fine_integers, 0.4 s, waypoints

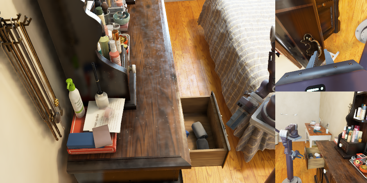R 274 -37 81, 17 77 -61, -48 -47 -74, 26. Camera 35 766 1146, 51 -46 -73, -71 -70 -7
27441,-3718,8082,-21290,6528,884,2577

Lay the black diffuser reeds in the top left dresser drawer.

30006,-5694,14856,-20732,8766,2078,2977
